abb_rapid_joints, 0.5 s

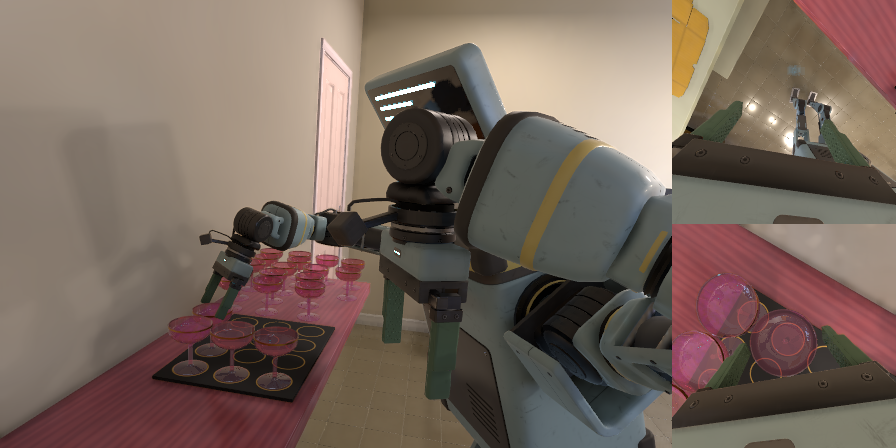R joints 109 62 -83 107 81 -73 26, 547 -305 114, 42 15 -90, 34 -94 0, 101. L joints 157 67 -102 121 -56 108 -122, 325 317 272, 0 0 -100, 0 -100 0, 110. Torso joints 468. Base. Camera 505 718 465, -22 -96 -14, -97 22 6
T_ROB_R: MoveAbsJ [109.4,61.7,-83.4,106.8,81.0,-73.4,26.3], vmax, fine, tool0;
T_ROB_R: g_MoveTo 100.9;
T_ROB_L: MoveAbsJ [157.0,67.0,-102.1,121.2,-56.3,107.8,-122.3], vmax, fine, tool0;
T_ROB_L: g_MoveTo 110.0;
Set_torso [467.5];
Set_base [0.0,0.0,0.0];

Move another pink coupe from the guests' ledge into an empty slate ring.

T_ROB_R: MoveAbsJ [113.9,77.2,-81.6,114.1,88.8,-77.2,17.8], vmax, fine, tool0;
T_ROB_L: MoveAbsJ [156.8,66.9,-102.2,121.2,-56.5,107.6,-122.4], vmax, fine, tool0;
